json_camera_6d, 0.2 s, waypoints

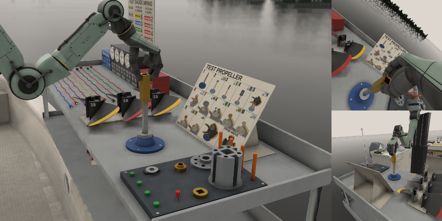R -76 -125 1300, 0 94 33, 89 -15 43, 24, tips 20 35 148, 30 78 149, 8 78 150, -14 51 67. Base. Camera 1466, 1 -94 -33
{"arm": {"position": [-0.076, -0.125, 1.300], "rotation": [-0.452, -0.295, 0.842, 0.892, -0.147, 0.427], "gripper": 0.024, "thumb": [0.020, 0.035, 0.148], "index": [0.030, 0.078, 0.149], "middle": [0.008, 0.078, 0.150], "ring": [-0.014, 0.051, 0.067]}, "base": [0.000, 0.000, 0.000]}

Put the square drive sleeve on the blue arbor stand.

{"arm": {"position": [-0.077, -0.105, 1.307], "rotation": [-0.452, -0.295, 0.842, 0.892, -0.146, 0.427], "gripper": 0.009, "thumb": [0.022, 0.066, 0.137], "index": [0.028, 0.064, 0.145], "middle": [0.007, 0.063, 0.144], "ring": [-0.014, 0.051, 0.067]}, "base": [0.000, 0.000, 0.000]}
